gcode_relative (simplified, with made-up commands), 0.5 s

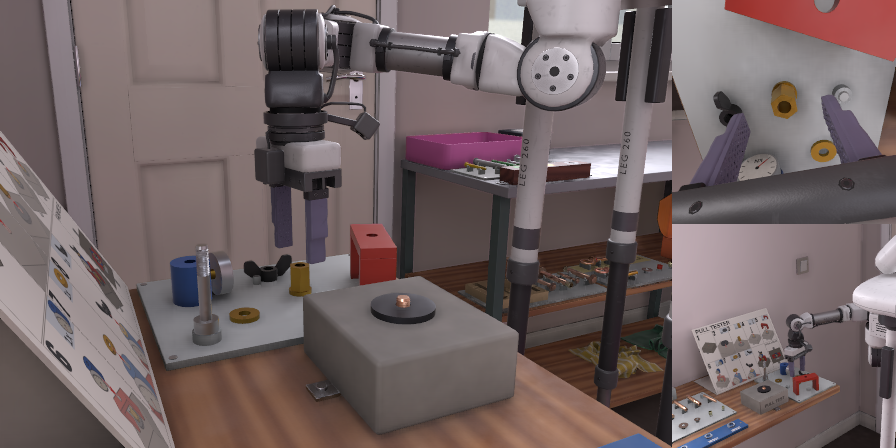R 661 15 59, -1 0 -100, -10 100 0, 63. Camera 934 616 256, -46 -85 -25, -88 47 0

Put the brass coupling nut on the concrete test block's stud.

G91 G1 X-0.3 Y0.9 Z-32.9 A0.0 B0.0 C0.0 S35.2
